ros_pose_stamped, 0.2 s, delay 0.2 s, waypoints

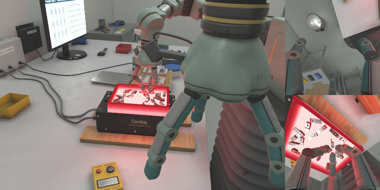R 488 -154 164, 0 0 -100, -100 -6 0, 18, tips 0 -17 147, 15 8 147, -14 9 147. L 399 390 326, 0 0 -100, 0 -100 0, 142, tips 0 82 147, 71 -41 147, -71 -41 147. Base. Camera 477 626 517, 3 -89 -45, -100 -5 2
right_pose: {position: {x: 0.4880, y: -0.1537, z: 0.1640}, orientation: {x: 0.728, y: -0.686, z: 0.000, w: 0.002}}
right_gripper: {position: 0.0178}
right_thumb: {thumb_x: 0.0000, thumb_y: -0.0169, thumb_z: 0.1465}
right_index: {index_x: 0.0148, index_y: 0.0084, index_z: 0.1470}
right_middle: {middle_x: -0.0143, middle_y: 0.0087, middle_z: 0.1467}
left_pose: {position: {x: 0.3986, y: 0.3903, z: 0.3261}, orientation: {x: 1.000, y: 0.000, z: -0.001, w: 0.001}}
left_gripper: {position: 0.1421}
left_thumb: {thumb_x: 0.0000, thumb_y: 0.0820, thumb_z: 0.1466}
left_index: {index_x: 0.0711, index_y: -0.0411, index_z: 0.1465}
left_middle: {middle_x: -0.0711, middle_y: -0.0410, middle_z: 0.1465}
base: {forward: 0.0000, left: 0.0000, turn_left: 0.000}

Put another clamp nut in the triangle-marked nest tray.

right_pose: {position: {x: 0.4874, y: -0.1557, z: 0.1638}, orientation: {x: 0.727, y: -0.686, z: 0.000, w: 0.002}}
right_gripper: {position: 0.0179}
right_thumb: {thumb_x: 0.0000, thumb_y: -0.0171, thumb_z: 0.1472}
right_index: {index_x: 0.0150, index_y: 0.0084, index_z: 0.1470}
right_middle: {middle_x: -0.0144, middle_y: 0.0088, middle_z: 0.1466}
left_pose: {position: {x: 0.3987, y: 0.3904, z: 0.3260}, orientation: {x: 1.000, y: 0.000, z: -0.001, w: 0.000}}
base: {forward: 0.0008, left: 0.0008, turn_left: -0.001}
